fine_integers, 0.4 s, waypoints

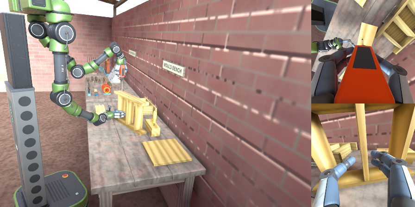R 549 -157 132, 99 -13 0, -13 -99 0, 36, tips 0 -27 145, 12 26 146, -12 26 147. L 607 -39 424, 1 0 -100, 99 14 1, 35, tips 0 26 144, 12 -27 146, -12 -26 146. Base. Camera -315 -1449 745, 66 69 -31, 74 -67 8
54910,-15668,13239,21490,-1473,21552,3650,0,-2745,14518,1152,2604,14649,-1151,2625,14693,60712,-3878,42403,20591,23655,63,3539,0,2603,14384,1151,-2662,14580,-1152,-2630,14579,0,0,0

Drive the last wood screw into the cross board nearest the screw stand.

54834,-15644,13266,21475,-1467,21561,3655,0,-2753,14513,1151,2612,14622,-1152,2637,14687,60568,-3840,43089,20581,23646,48,2049,0,-602,12975,1151,34,13653,-1152,42,13658,-5,2,1
